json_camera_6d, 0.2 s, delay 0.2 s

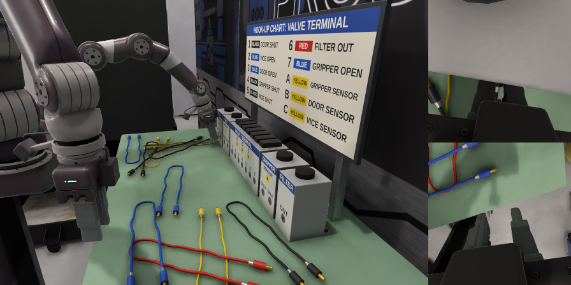R -193 135 450, 2 94 35, 7 35 -93, 30. L -2 -31 1221, 30 86 40, 23 34 -91, 15. Base. Camera 448, -1 -94 -35
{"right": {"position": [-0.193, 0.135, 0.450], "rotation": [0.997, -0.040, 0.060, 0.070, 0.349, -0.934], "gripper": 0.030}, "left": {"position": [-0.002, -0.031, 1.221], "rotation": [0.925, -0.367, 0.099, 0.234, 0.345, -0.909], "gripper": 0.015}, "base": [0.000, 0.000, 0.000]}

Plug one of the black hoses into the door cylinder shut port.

{"right": {"position": [-0.191, 0.136, 0.450], "rotation": [0.997, -0.037, 0.061, 0.070, 0.349, -0.934], "gripper": 0.030}, "left": {"position": [0.002, -0.035, 1.220], "rotation": [0.915, -0.394, 0.083, 0.232, 0.348, -0.908], "gripper": 0.000}, "base": [0.000, 0.000, 0.000]}
